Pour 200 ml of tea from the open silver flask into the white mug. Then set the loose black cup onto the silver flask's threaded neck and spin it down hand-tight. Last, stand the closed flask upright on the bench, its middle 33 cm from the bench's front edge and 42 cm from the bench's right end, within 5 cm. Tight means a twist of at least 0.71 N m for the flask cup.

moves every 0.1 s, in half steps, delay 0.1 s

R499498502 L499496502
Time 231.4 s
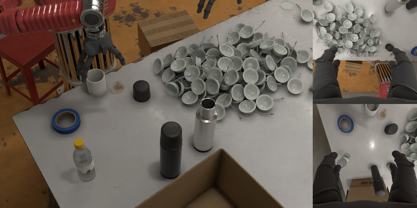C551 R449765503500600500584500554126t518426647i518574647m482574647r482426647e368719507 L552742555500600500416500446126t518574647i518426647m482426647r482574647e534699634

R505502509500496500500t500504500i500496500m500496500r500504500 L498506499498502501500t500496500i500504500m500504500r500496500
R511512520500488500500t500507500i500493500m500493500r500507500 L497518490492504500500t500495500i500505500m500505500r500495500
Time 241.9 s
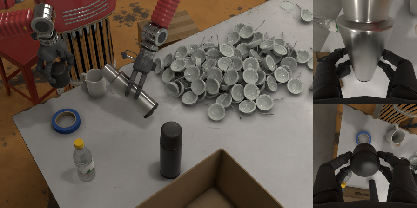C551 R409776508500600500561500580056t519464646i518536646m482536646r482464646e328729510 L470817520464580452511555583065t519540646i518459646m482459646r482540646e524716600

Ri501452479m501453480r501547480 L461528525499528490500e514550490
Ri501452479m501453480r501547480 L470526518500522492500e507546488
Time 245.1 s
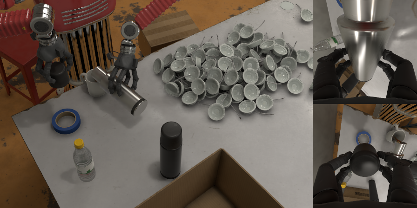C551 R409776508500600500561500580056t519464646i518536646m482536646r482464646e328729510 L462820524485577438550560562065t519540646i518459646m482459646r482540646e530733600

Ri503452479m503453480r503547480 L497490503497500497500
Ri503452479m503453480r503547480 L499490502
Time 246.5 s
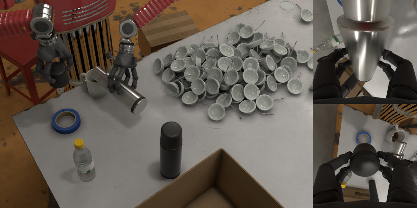C551 R409776508500600500561500580056t519464646i518536646m482536646r482464646e328729510 L462819524487576436551560561065t519540646i518459646m482459646r482540646e530733600

Ri503452479m503453480r503547480 L499492504497500497500
Ri503452479m503453480r503547480 L499492504
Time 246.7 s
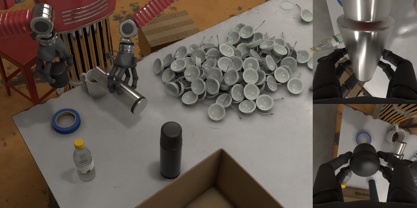C551 R409776508500600500561500580056t519464646i518536646m482536646r482464646e328729510 L462818524488576436552560561065t519540646i518459646m482459646r482540646e530733599

Ri503452479m503453480r503547480 L499492504498500499500
Ri503452479m503453480r503547480 L499490502498500499500
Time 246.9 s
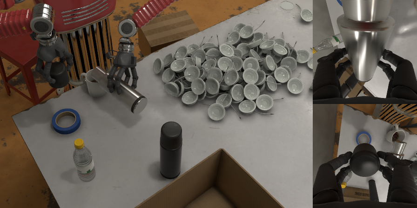C551 R409776508500600500561500580056t519464646i518536646m482536646r482464646e328729510 L462818524488575435552560560065t519540646i518459646m482459646r482540646e530733600

Ri503452479m503453480r503547480 L497490503
Ri503452479m503453480r503547480
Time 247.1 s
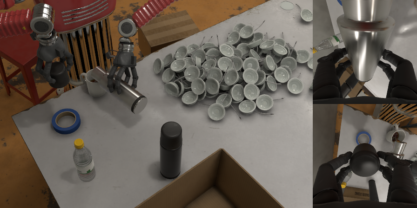C551 R409776508500600500561500580056t519464646i518536646m482536646r482464646e328729510 L462818524489575435553560560065t519540646i518459646m482459646r482540646e530733599

Ri503452479m503453480r503547480
Ri503452479m503453480r503547480
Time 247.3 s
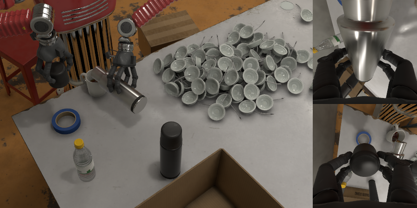C551 R409776508500600500561500580056t519464646i518536646m482536646r482464646e328729510 L462818524489575435553560560065t519540646i518459646m482459646r482540646e530733599

Ri503452479m503453480r503547480
Ri503452479m503453480r504547480
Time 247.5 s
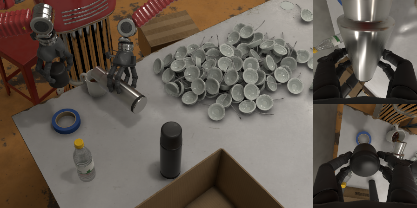C551 R409776508500600500561500580056t519464646i518536646m482536646r482464646e328729510 L462818524489575435553560560065t519540646i518459646m482459646r482540646e530733599

Ri503452479m504453480r504547480
Ri504452479m504453480r504547480
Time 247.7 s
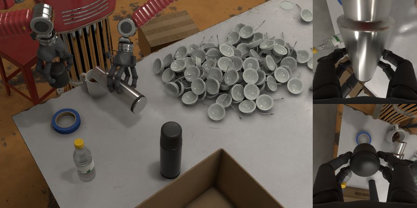C551 R409776508500600500561500580056t519464646i518536646m482536646r482464646e328729510 L462818524489575435553560560065t519540646i518459646m482459646r482540646e530733599

Ri504452479m504453480r504547480
Ri504452479m504453480r504547480
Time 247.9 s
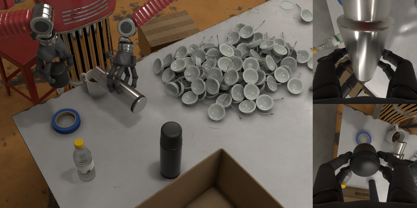C551 R409776508500600500561500580056t519464646i518536646m482536646r482464646e328729510 L462818524489575435553560560065t519540646i518459646m482459646r482540646e530733599

Ri504452479m504453480r504547480
Ri504452479m504453480r504547480 L501496502
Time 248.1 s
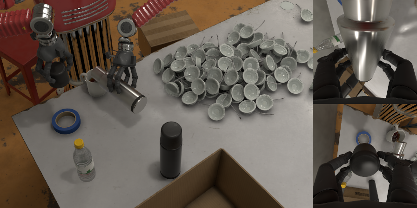C551 R409776508500600500561500580056t519464646i518536646m482536646r482464646e328729510 L462818524489575435553560560065t519540646i518459646m482459646r482540646e530733599

Ri504452479m504453480r504547480 L501502502505500505500
Ri504452479m504453480r504547480 L502512499511500511500
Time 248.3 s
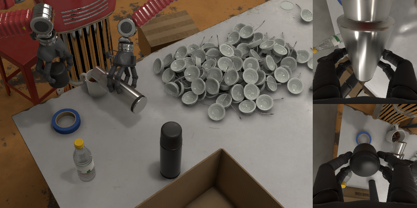C551 R409776508500600500561500580056t519464646i518536646m482536646r482464646e328729510 L462818524489575435553560560065t519540646i518459646m482459646r482540646e530733599

Ri504452479m504453480r504547480 L504522499517500518500
Ri504452479m504453480r504547480 L504528499523500523500
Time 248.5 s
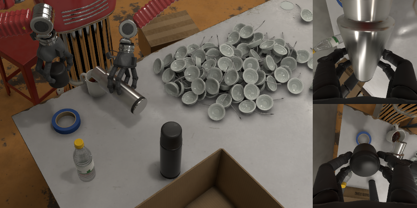C551 R409776508500600500561500580056t519464646i518536646m482536646r482464646e328729510 L462820524485578439549560563065t519540646i518459646m482459646r482540646e530733600

Ri504452479m504453480r504547480 L501528502526500526500
Ri504452479m504453480r504547480 L497520503524500527500e482472488
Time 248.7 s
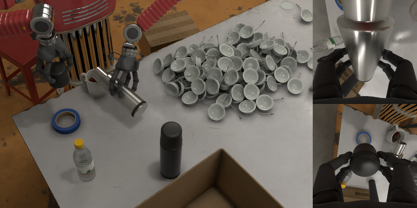C551 R409776508500600500561500580056t519464646i518536646m482536646r482464646e328729510 L462824524478581446544558568065t519540646i518459646m482459646r482540646e529732599

Ri504452479m504453480r504547481 L497504505518500522500e471456483
Ri504452479m504453480r504547481 L497490505515500517500
